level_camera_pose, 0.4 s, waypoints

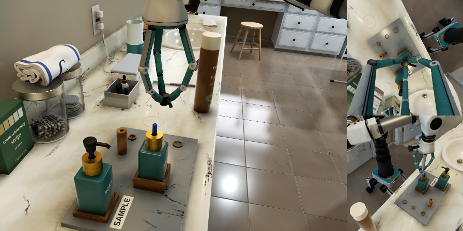R -2 264 515, 4 100 -1, 29 -3 -96, 16, tips 0 -14 197, 12 8 199, -12 8 199. Base. Camera 497, 4 52 85, 100 -7 0
R500566379504600499529497404016t500500500i500500500m500500500 B500500500

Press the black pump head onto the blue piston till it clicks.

R497562369506600499588494454050t500533486i455473473m544472472
